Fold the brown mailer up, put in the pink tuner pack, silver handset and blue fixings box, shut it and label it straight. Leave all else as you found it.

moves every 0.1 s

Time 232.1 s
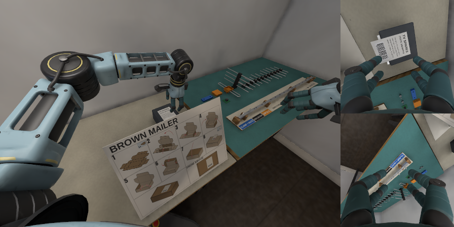C545 R613576329490591540406477527043t519471631i519530631m481530631r481471631e625547233 L505598364490598517477481595063t518540631i519461631m481461631r481540631e443537318

hold
Lt500512500i500509500m500509500r500512500
Lt500516501i500512501m500512501r500509500
Lt500519499i500510502m500510502r500513499
Lt500517498i500510502m500510502r500511499
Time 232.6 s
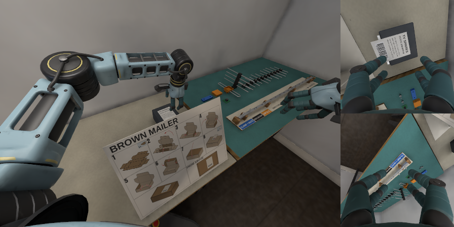C545 R613576329490591540406477527043t519471631i519530631m481530631r481471631e625547233 L505598364490598517477481595071t518558631i519471632m481471632r481551631e443537318

Lt500516496i500511501m500511501r500509499
Lt500514496i500512500m500512500r500508500
Lt500509497i500513499m500513499r500507500
Li500513498m500513498r500506499
Lr500507499
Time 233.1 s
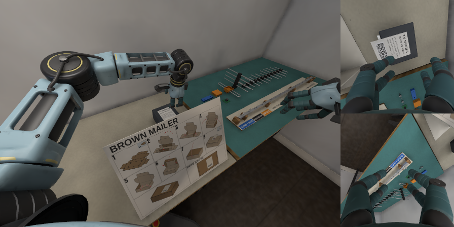C545 R613576329490591540406477527043t519471631i519530631m481530631r481471631e625547233 L505598364490598517477481595070t518575627i519488632m481489632r481562630e443537318

Lt500501500m500505499r500507499
Lr500506499
Li500501500r500507498
Lr500507497
hold
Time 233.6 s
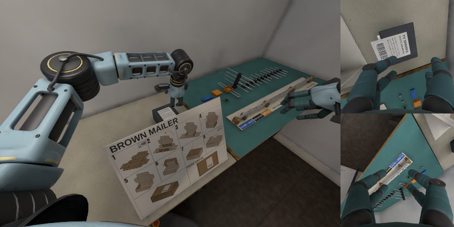C545 R613576329490591540406477527043t519471631i519530631m481530631r481471631e625547233 L505598364490598517477481595067t518576627i519492631m481492631r481573628e443537318

Rt500505500i500495500m500495500r500505500 L499503493501496499500
L498508482501490498500
Rt500505500i500495500m500495500r500505500 L498513472502484497500r500501500
Rt500505500i500495500m500495500r500505500 L498516466502480496500
Rt500505500i500495500m500495500r500505500 L499520468502482497500
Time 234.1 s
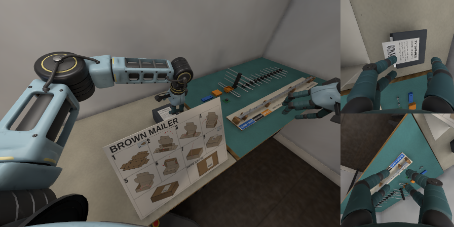C545 R613576329490591540406477527030t519478631i519524631m481524631r481477631e625547233 L505602355490598519459479589067t518576627i519492631m481492631r481575627e440537318

Rt500505500i500495500m500495500r500505500 L502526474501488498500
Rt500505500i500495500m500495500r500505500 L503528482
Rt500505500i500495500m500495500r500505500 L503527490
Rt500505500i500495500m500495500r500505500 L501523495
Rt500505500i500495500m500495500r500505500 L499521498
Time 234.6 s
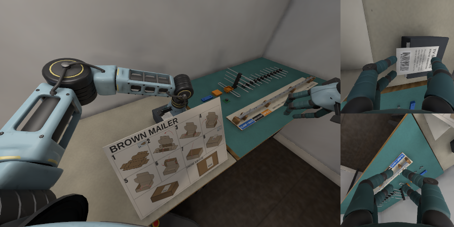C545 R613576329490591540406477527015t519485631i519517631m481517631r481484631e625547233 L506613349490598518453479586067t518576627i519492631m481492631r481575627e440540319

Rt500505500i500495500m500495500r500505500 L499516499
Rt500505500i500495500m500495500r500505500
Rt500505500i500495500m500495500r500505500
Rt500505500i500495500m500495500r500505500
Rt500505500i500495500m500495500r500505500
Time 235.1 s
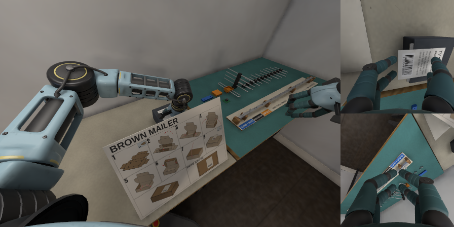C545 R613576329490591540406477527001t519493631i519510631m481510631r481491631e625547233 L506616349490598518453479586067t518576627i519492631m481492631r481575627e440542319

Ri500495500m500495500r500505500
Ri500495500m500495500r500504500 L498500499
Rt500505498i500492497m500493497r500507497 L498504500
Rt500508496i500489495m500490495r500510495 L498507500
Rt500505498i500494497m500495497r500506497 L497507503
Rr500505498 L496504505
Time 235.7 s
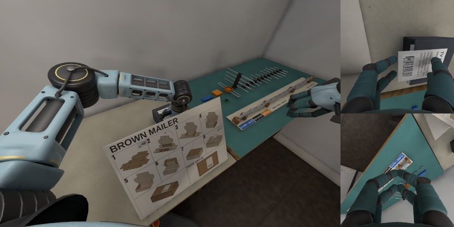C545 R613576329490591540406477527000t519495631i519507631m481506631r481494631e625547233 L506618349490598518453479586067t518576627i519492631m481492631r481575627e440543319

Rt500503498i500495497m500496498 L495501507
Rr500504498 L494498507
L494495507
Rt500503499i500495498 L495491506
L495488505
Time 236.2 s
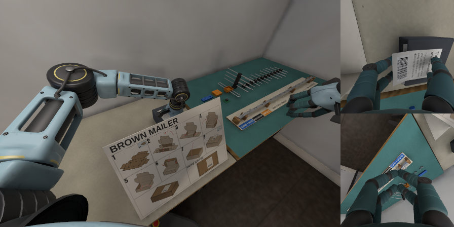C545 R613576329490591540406477527000t519495631i519507631m481507631r481494631e625547233 L504617353490598518453479586067t518576627i519492631m481492631r481575627e439543319

Rm500496498 L496486504
L497489503
Ri500496498
hold
Rt500502499r500504498
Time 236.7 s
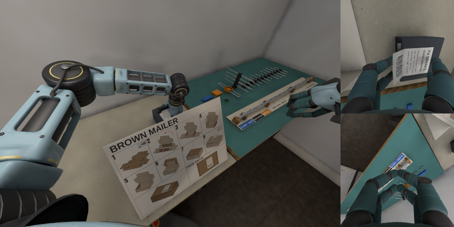C545 R613576329490591540406477527000t519495631i519508631m481507631r481494631e625547233 L503614354490598518453479586067t518576627i519492631m481492631r481575627e438542319

hold
hold
L498496500504500502500
L498492501508500504500
L497490503511500506500
Rm500497498r500503498 L497491503511500506500
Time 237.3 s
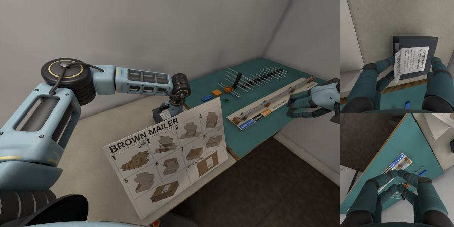C545 R613576329490591540406477527000t519495631i519508631m481507631r481494631e625547233 L503612355486596525454472584067t518576627i519492631m481492631r481575627e439540319

L497493503508500504500
hold
hold
Ri500496498
hold
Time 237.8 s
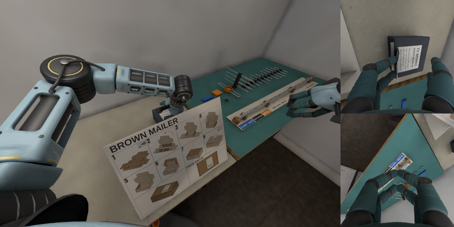C545 R613576329490591540406477527000t519495631i519508631m481507630r481494630e625547233 L502610356483593531455464582067t518576627i519492631m481492631r481575627e440539319

hold
Lt500491504i500502499m500502499r500493503
Lt500491503
Lt500482506r500487505
Lt500477506r500487504
Lt500477505r500487505
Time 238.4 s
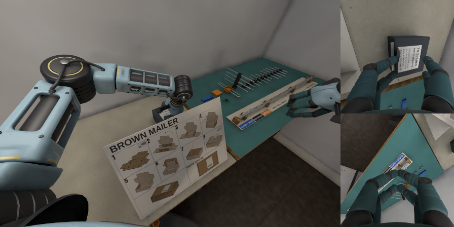C545 R613576329490591540406477527000t519495631i519508631m481507630r481494630e625547233 L502610356483593531455464582047t518557634i519493630m481493630r481564632e440539319

Lt500477503r500487504
Ri500497498 Lt500477500r500487503
Lt500477498r500487502
Lt500478496r500487502
Rt500501499 Lt500478494r500487501
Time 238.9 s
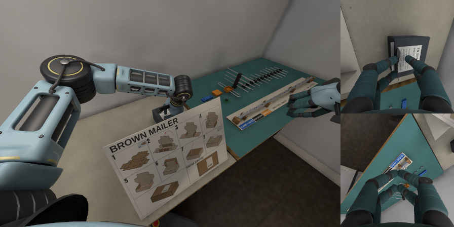C545 R613576329490591540406477527000t519495631i519508630m481507630r481494630e625547233 L502610356483593531455464582010t518520634i519494630m481493630r481545636e440539319

Lt500484495r500487501
Ri500496499 Lr500487500
Lt500494498r500487500
Rt500502499 Lt500493497i500502499r500487499
Lt500491496i500503498r500487498
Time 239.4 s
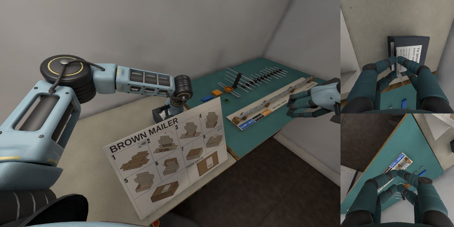C545 R613576329490591540406477527000t519495630i519508630m481507630r481494630e625547233 L502610356483593531455464582000t518505630i519492631m481493630r481526637e440539319

Lt500491496i500505498r500487498
Lt501491495i500507496m500501499r500488497
Lt501492495i500510495m500502499r500490497
Lt500493496i500511495m500503499
hold
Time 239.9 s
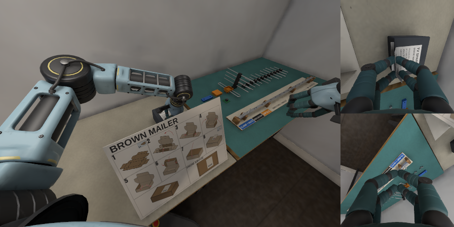C545 R613576329490591540406477527000t519495630i519508630m481507630r481494630e625547233 L502610356483593531455464582000t519503629i519491630m481493630r481511633e440539319

hold
hold
hold
L498500499
hold
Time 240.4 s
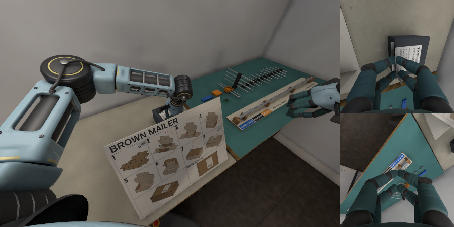C545 R613576329490591540406477527000t519495630i519508630m481507630r481494630e625547233 L502610356483593531455464582000t519503629i519491630m481493630r481510633e440539319

hold
R502495504499496498500 L498494499
R506491509499491496500 L498488500
R509488513498488495500 L497482501
R509487515499487494500m500497499 L496480502
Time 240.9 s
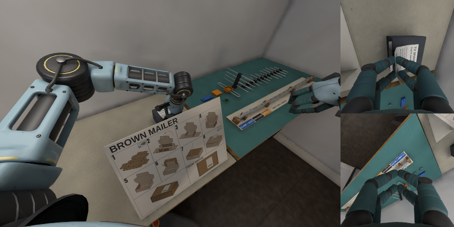C545 R615574332489592537404481518000t519495630i519508630m481507630r481494630e624546237 L502606356483593532455464582000t519503629i519491630m481493630r481510633e439537318

R509487514498487494500 L495478505
R509487514499487494500 L493477507e498489497
R510487514498487494500 L492476511t500502501i500502500m500499500r500496497
R510488515499487493500 L491476514t500503501m500499500r500495497
R510488515499487493500 L490474516t499504502
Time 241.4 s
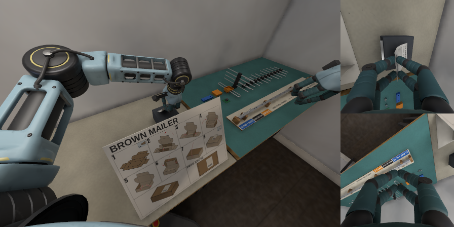C545 R620568338490594533401490500000t519495630i519508630m481507630r481494630e620543247 L499597361483593531455464582000t519505630i519491631m481493630r481508631e438533317

R510488515499487493500 L488472517t499502501i500503499r500499499
R510487514498487494500 L489467515t499499500m500502499
R509487513498488494500 L493463512501501500500t500496499m500503499
R506491509499492496500 L507467503501511496500
R502495504500496497500 L522474495501522491500
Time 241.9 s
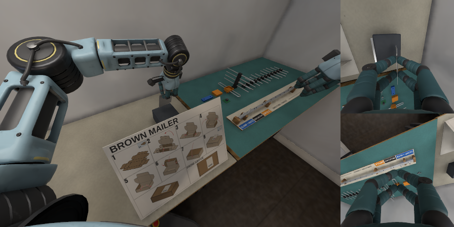C545 R624564344492595529402497483000t519495630i519508630m481507630r481494630e614539257 L498583365487594532459465584000t518505630i519492631m481493630r481508631e436529315

L533482488502530488500t501497498m500501500
L538486486503533487500t502496496
Rm500496499 L538491486505534487500t502495495
L539495486506534486500t501495496
L538500486508534486500t500495498m500502500
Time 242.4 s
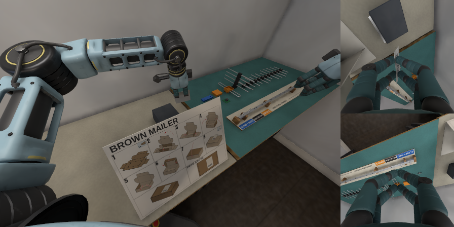C545 R624564344492595529402498483000t519495630i519508630m481507630r481494630e614539257 L515579360521591535496465593000t520503627i519491631m481493630r481508631e431530315

R499499499 L537503486510532487500t498496500i500504499m500503499r500499500
L526503490508523490500e494510502
hold
hold
hold
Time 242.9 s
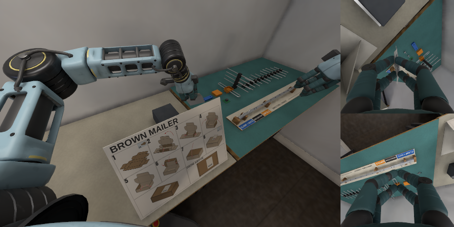C545 R624564344492595529402498483000t519495630i519508630m481507630r481494630e614539257 L524580357539585535515457589000t518502628i519489632m481494630r481509631e429534316

hold
hold
L499500499 B499500503
B497501509
B494501517
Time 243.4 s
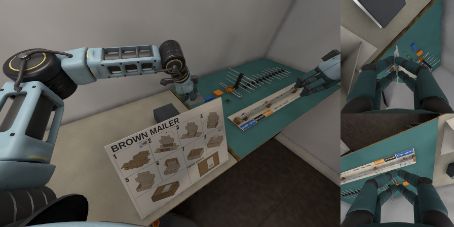C545 R624564344492595529402497483000t519495630i519508630m481507630r481494630e614539257 L524580357539585535515457589000t518502628i519489632m481494630r481509631e429534316

B492502525
B490502532
B488503538
B485503544
B483504550
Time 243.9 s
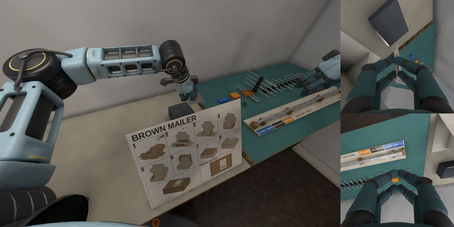C545 R624564344492595529402497483000t519495630i519508630m481507630r481494630e615539255 L524580357539585535515457589000t518502628i519489632m481494630r481509631e431534317

B481504556
B480504562
B478504568
B476504572
Rm500497499 B475504576
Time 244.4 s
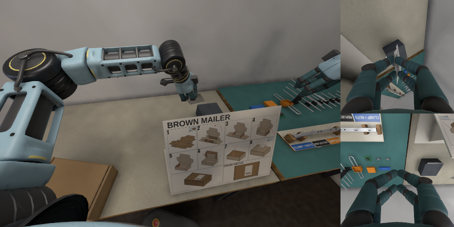C545 R624564344492595529402497483000t519495630i519508630m481507630r481494630e616539255 L524580357539585535515457589000t518502628i519489632m481494630r481509631e432534318

B474504579
B473505583
B471505585
B471505588
B470505589
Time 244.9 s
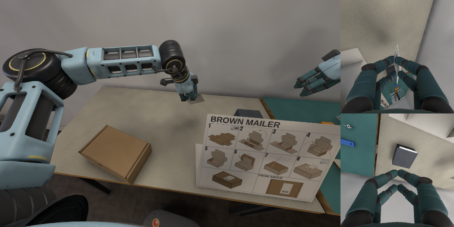C545 R624564344492595529402498483000t519495630i519508630m481507631r481494630e616539254 L524580357539585535515457589000t518502628i519489632m481494630r481509631e433534319

B470505590
B470505590
B471505589
B471505588
B471505587
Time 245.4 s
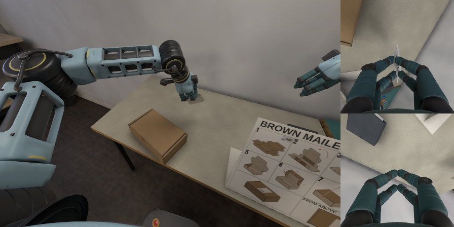C545 R624564344492595529402498483000t519495630i519508630m481507631r481494630e616539255 L524580357539585535515457589000t518502628i519489632m481494630r481509631e433534319

B472504585
B473504583
B474504579
B475505575
B476505571
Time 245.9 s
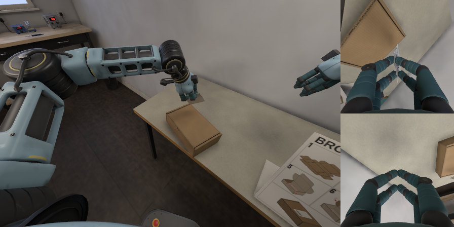C545 R624564344493595529402498483000t519495630i519508630m481507631r481494630e616539255 L524580357539585535515457589000t518502628i519489632m481494630r481509631e432534319

B478504567
B480503562
B482503555
B484504549
B486503543
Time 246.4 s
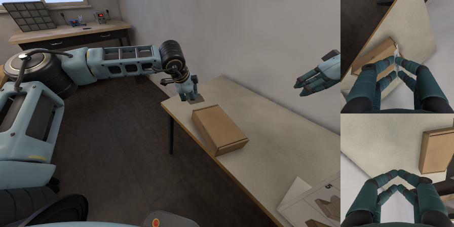C545 R624564344493595529402498483000t519495630i519508630m481507631r481494630e615539256 L524580357539585535515457589000t518502628i519489632m481494630r481509631e431534318

B488503537
B490502530
B492502523
B495501516
B497501509
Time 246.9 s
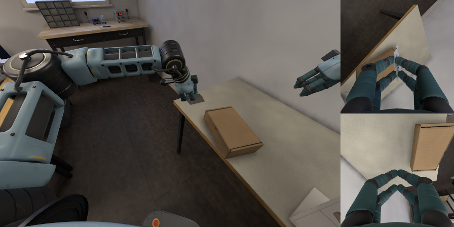C545 R625564344493595529402498483000t519495630i519508630m481507631r481494630e614539257 L524580357539585535515457589000t518502628i519489632m481494630r481509631e430534316

hold
hold
hold
hold
hold
hold
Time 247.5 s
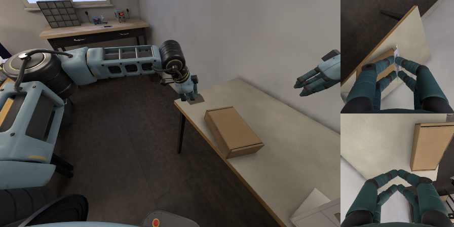C545 R624564344492595529402498483000t519495630i519508630m481507631r481494630e614539257 L524580357539585535515457589000t518502628i519489632m481494630r481509631e429534316

R486506488498487495500 L515501492506512495500
R473514476495473491500 L532503485512523490500
R463522467493462488500 L546507479518532485500
R460526464493459488500 L550510477521534484500
R459531464492458489500 L551515477524533483500
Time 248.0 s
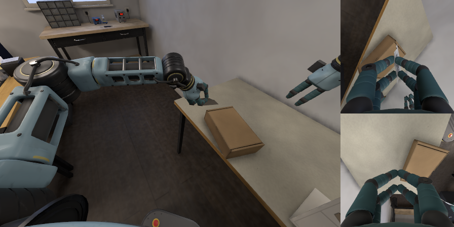C545 R615570335495598521414507450000t519495630i519508630m481507631r481494630e618542251 L537582352560573533532440573000t518502628i519489632m481494630r481509631e429540317

R459534464491457491500r500504499 L551519477526532482500
R459538464490457492500e506510490 L551524476528530482500
R459542464490457494500e505510491 L551527476530528481500
R459545464490457495500e504511493 L551532475532525480500
R462546466490459496500e503513495 L548533476531522480500
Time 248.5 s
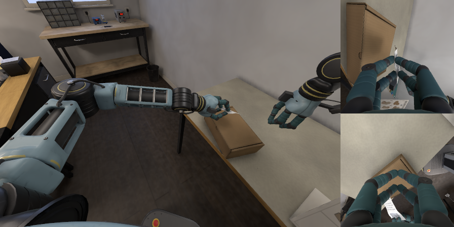C545 R598586321499600507460506409000t519495630i519508630m481507631r481494631e622547245 L560591343587542524535410527000t518502628i519489632m481494630r481509631e436556319

R473533476493471498500 L534526482522515486500
R485518486 L517515490512508492500
hold
R497500498499499500500
hold
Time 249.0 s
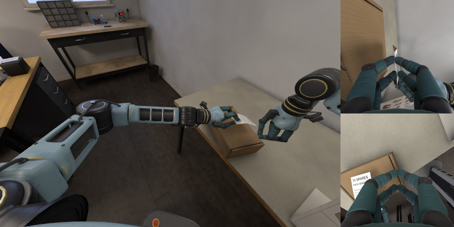C545 R591595314500600500484500401000t519495630i519508630m481507631r481494631e622549245 L569597338595526518526403505000t518502628i519489632m481494630r481509631e442571317

hold
hold
R494502515501500505500 L499509499508499501500e501522492
R488504530502500509500 L499518499514498502500e502538485
R484507542502500513500 L498525499514498503500e502541483
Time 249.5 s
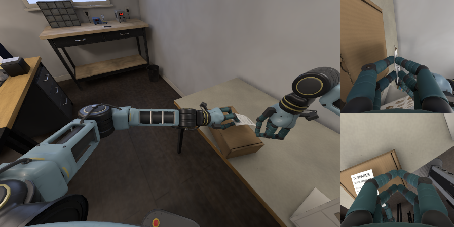C545 R590596319496600500484500401000t519495630i519508630m481507631r481494631e621550248 L569599338594526521526404499000t518502628i519489632m481494630r481509631e442577316

R482507546503501514500 L497523500508498503500e502528487
R482507547503501515500 L497519499502499506500e503510495
R483510545503501514500 L497515498499499509500
R486524538503500510500 L496511498498500512500
R490536529 L496509498497500512500
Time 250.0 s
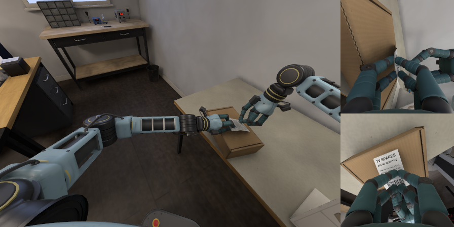C545 R583601338476597503484499401000t519495630i519508630m481507631r481494631e613553261 L568608338591533524536407494000t518502628i519489632m481494630r481509631e443582313

R495533517 L497505499498500509500
L498503499
R499506501
hold
hold
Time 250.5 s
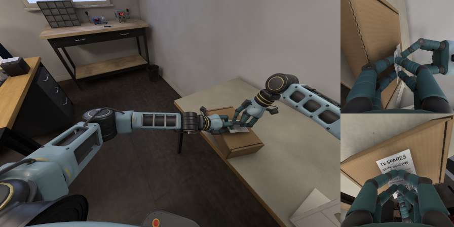C545 R582609342475597504484500401000t519495630i519508630m481507631r481494631e610557264 L567610338588541523543410495000t518502628i519489632m481494630r481509631e444577315

L499499499
hold
hold
L500498499
hold
hold
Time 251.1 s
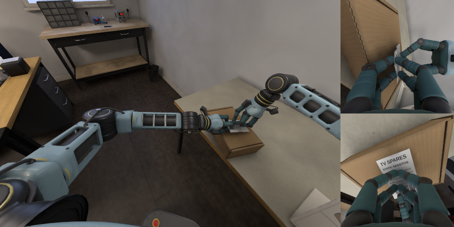C545 R582609342475597504484500401000t519495630i519508630m481507631r481494631e610557264 L568610338588541523543410495000t518502628i519489632m481494630r481509631e444577315

hold
R499505500
R499511500500501500500
R499514500
R499513499
R499510499
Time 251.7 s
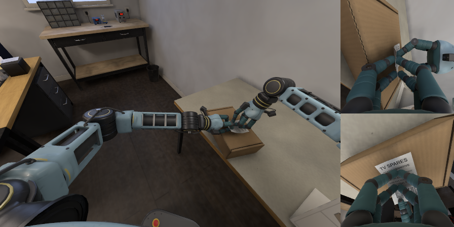C545 R582612342474597505483500401000t519495630i519508630m481507631r481494631e610559264 L568610338588541523543410495000t518502629i519489632m481494630r481509631e444577315

R500508499
R500508499t500505498i500492496m500492496r500509496 L499499499
Rt500513494i500481490m500480489r500520489
Rt500520489i500471482m500471481r500529481
Rr500528481
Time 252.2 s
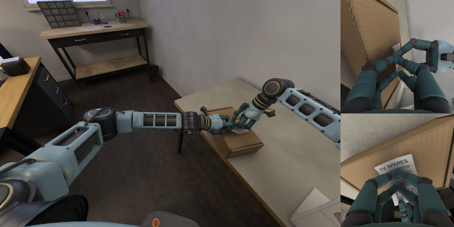C545 R582613343475597505483501401000t518496629i519506629m481505630r481495630e610559265 L568610338588541523543410495000t518503629i519489632m481493631r481509631e444577315

hold
Rr500528481
Lt500501500i500503499m500500499r500499500
Lt500499500i500499500m500499500r500499500
Rt500519490i500471482 L499498499t500502500i500498500m500498500r500502500
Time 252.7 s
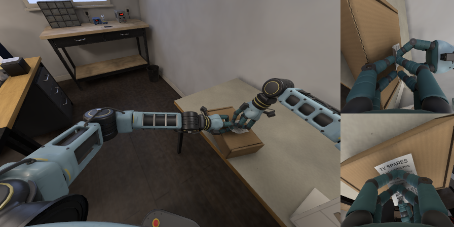C545 R582613343475597505483501401000t518496629i519506629m481505630r481495630e610559265 L568610338588541523543410495000t518503629i519488632m481492630r481508631e444577315

Lt500504500i500496500m500496500r500505500
L499498500t500512501i500491499m500490500r500511500
L499498500t500512501i500491498
Lt500510502i500493498
L499498501
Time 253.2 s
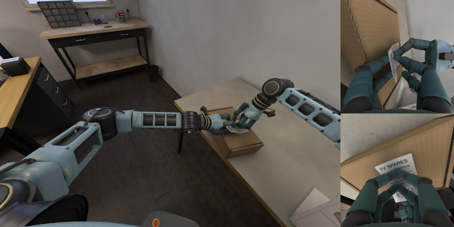C545 R582613343475597505483501401000t518497629i519506629m481505630r481495630e610559265 L568609338588541523543410495020t518515630i519478632m481484631r481518632e444577316

L495498500i500500498m500498500
L490498499t500502500
L480498497i500503499
L468497496i500504499
L457495494i500505498
